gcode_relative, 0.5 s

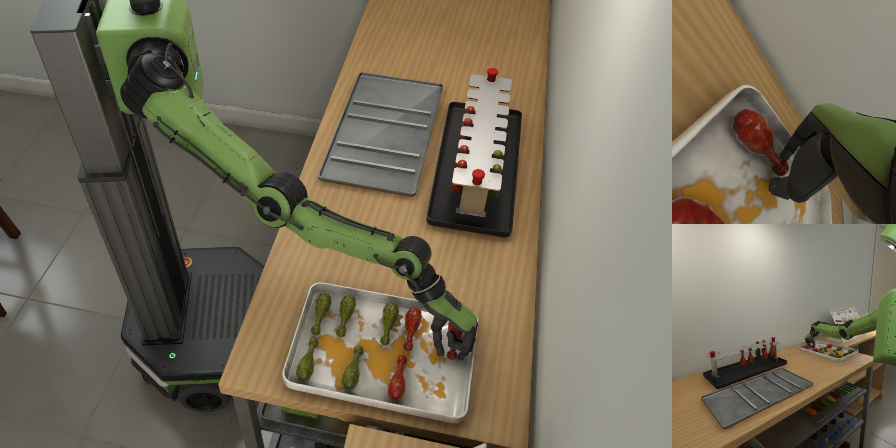R 647 -588 20, -11 -42 -90, 95 -30 3, 14, tips 15 26 124, 15 67 125, 7 43 75, -10 40 66. Base. Camera 400 -1295 1200, 2 67 -74, 100 -4 -1

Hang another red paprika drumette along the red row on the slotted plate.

G91 G1 X0.0 Y0.7 Z-0.5 A0.0 B0.0 C0.0 S0.0
M100 (thumb) -0.1 7.3 -0.4
M100 (index) 1.0 -8.6 -0.6
M100 (middle) 0.1 0.1 -2.3
M100 (ring) 0.0 -0.4 -1.5
